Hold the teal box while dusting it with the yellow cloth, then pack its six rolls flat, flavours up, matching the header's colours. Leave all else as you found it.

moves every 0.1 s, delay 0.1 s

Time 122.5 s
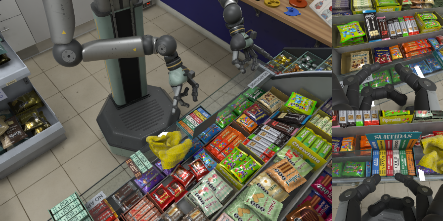C553 R525687403545575452428499431026t500478645i523604628m500521647r477478597e415639415 L589679440530562427408499461027t500523645i523396628m500479647r477522598e548622567

R480493506495495495500
R490497504498497497500
hold
hold
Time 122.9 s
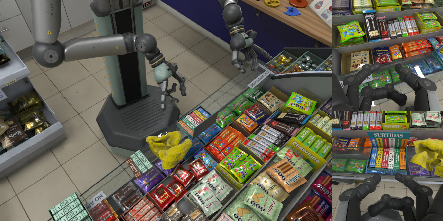C553 R516684406555567451433500425026t500478645i523604628m500521647r477478597e404636412 L589679440530562427408499461027t500523645i523396628m500479647r477522598e548622567

R499499500
hold
hold
hold
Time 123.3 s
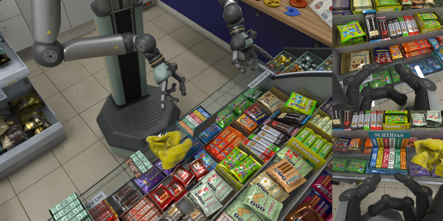C553 R516684406556567451433500425026t500478645i523604628m500521647r477478597e403636412 L589679440530562427408499461027t500523645i523396628m500479647r477522598e548622567

hold
hold
hold
hold
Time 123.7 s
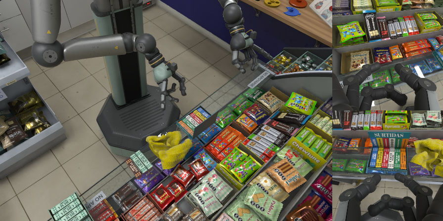C553 R516684406556567451433500425026t500478645i523604628m500521647r477478597e403636412 L589679440530562427408499461027t500523645i523396628m500479647r477522598e548622567

done
